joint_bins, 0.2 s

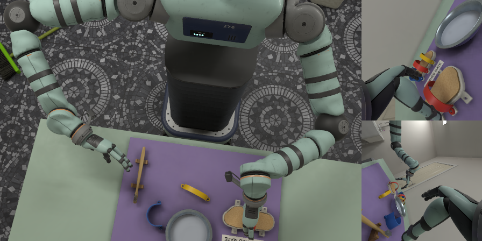R joints 60 90 -71 110 15 31 32, 508 -225 162, 50 50 -71, 16 75 64, 81, tips 13 -11 103, 18 89 104, 4 90 106. L joints 61 40 -44 94 63 -109 79, 602 183 85, 1 26 -96, -100 3 0, 81, tips 12 10 103, 18 -89 104, 4 -90 105. Torso joints 225. Base. Camera 642 -23 1170, -27 -4 -96, -15 99 0

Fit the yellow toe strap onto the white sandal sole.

128 128 128 128 128 128 128 255 128 128 128 128 128 128 128 128 128 133 132 132 143 138 132 106 255 128 128 128 128 128 128 128 128 128 128 128 128 128
